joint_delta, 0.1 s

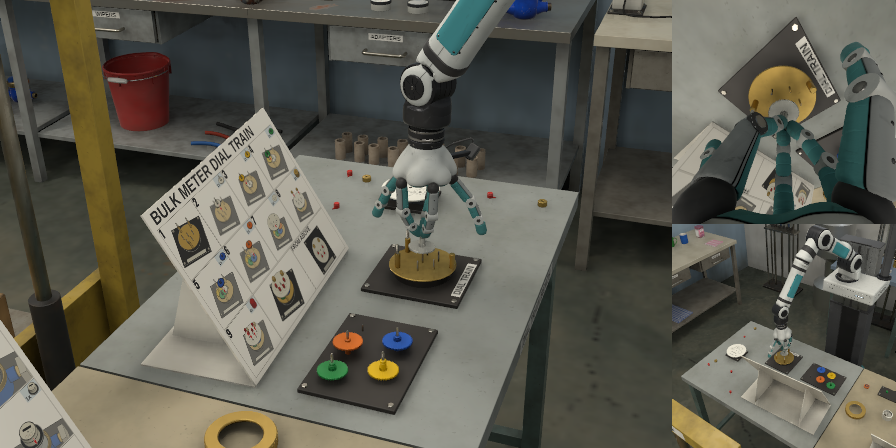R joints 13 47 99 7 35 -109, 590 -105 97, 0 7 -100, 0 100 7, 1, tips 0 -7 146, 93 -30 143, 6 7 147, -6 7 146, -93 -31 143. Torso joints 824. Base. Camera 148 1213 852, 37 -80 -47, -92 -40 -4

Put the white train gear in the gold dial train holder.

R498500499494502507499t501504498i500500500m495494496r502498499l500500500
